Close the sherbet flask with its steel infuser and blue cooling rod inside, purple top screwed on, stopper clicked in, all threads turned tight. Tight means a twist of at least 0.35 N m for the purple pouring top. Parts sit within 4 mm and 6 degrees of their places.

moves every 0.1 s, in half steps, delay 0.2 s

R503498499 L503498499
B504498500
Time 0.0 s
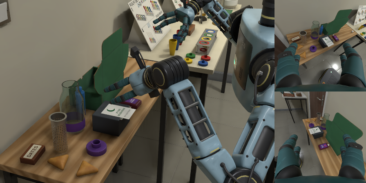C529 R536627610433546443430486571112t519434631i519566631m481566631r481434631e625649612 L499625485457554572578482560112t519566631i519434631m481434631r481566631e562650409

B514492500
B527485500
B539479500
B547475500
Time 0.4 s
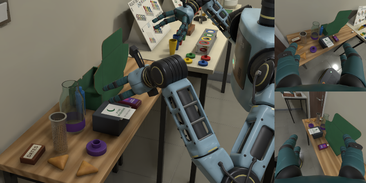C529 R534626611432546443431486571112t519434631i519566631m481566631r481434631e623649614 L497624486456554572578483560112t519566631i519434631m481434631r481566631e559650410

B551472500
L500500500 B550473500
B545476500
B536481500
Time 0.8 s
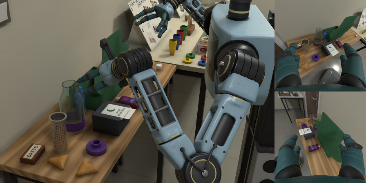C529 R512627625433546443430486571112t519434631i519566631m481566631r481434631e605649625 L475625499457555572578482560112t519566631i519434631m481434631r481566631e541650422

B523487500
L508498493 B510494500
hold
R508496493
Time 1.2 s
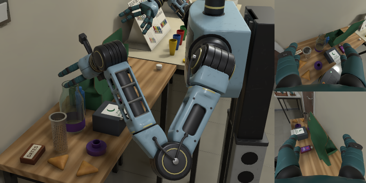C529 R499628633433546442430487571112t519434631i519566631m481566631r481434631e590649635 L462625508457555572578482560112t519566631i519434631m481434631r481566631e527650431

hold
hold
hold
hold
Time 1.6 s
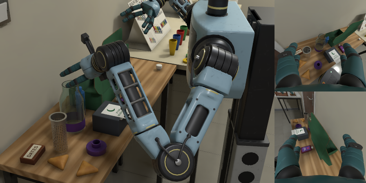C529 R500627632432546443430486571112t519434631i519566631m481566631r481434631e590649635 L464625507457554572578482560112t519566631i519434631m481434631r481566631e526650432

hold
hold
hold
hold
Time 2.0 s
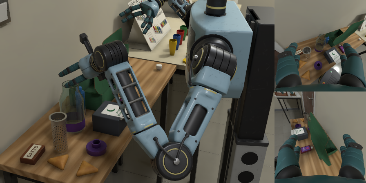C529 R500627633433546443430486571112t519434631i519566631m481566631r481434631e589649635 L463625507457554572578482560112t519566631i519434631m481434631r481566631e526650432

hold
hold
L497508501497498501500t500494500i500506500m500506500r500494500
L487520502494496499500t500488500i500512500m500512500r500488500
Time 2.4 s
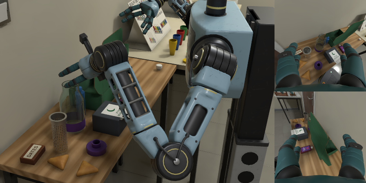C529 R500627633433546443430486571112t519434631i519566631m481566631r481434631e589649635 L463625507457554572578482560112t519566631i519434631m481434631r481566631e526650432

L472542505488494498500t500488500i500512500m500512500r500488500
L457562508481490497500t500489500i500511500m500511500r500489500
L445584513477488496500t500490500i500511500m500511500r500489500
L437600515475486495500t500491500i500513501m500513501r500487501e479506525
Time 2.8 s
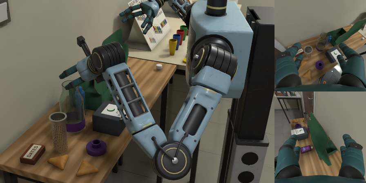C529 R500627633432546443431486571112t519434631i519566631m481566631r481434631e589649635 L460629508456558569576484563093t519554631i519445631m481445631r481555631e526649432

L438610518473484494500t500497500i500503500m500503500r500497500e480512532
L440614522472484496500t500494500i500509500m500509500r500491500e479516539
L449608522474486497500t500501500i500499499m500499499r500501499e481514538
L459598521478488499500e485514535
